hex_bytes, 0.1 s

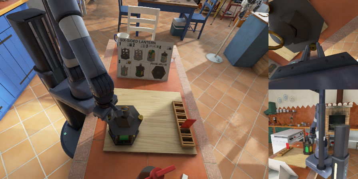R -77 557 305, 3 100 1, -46 2 -89, 23. Base. Camera 748, 6 75 66, 100 -8 0

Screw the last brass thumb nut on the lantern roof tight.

8018008008087EF82FFEE800800800
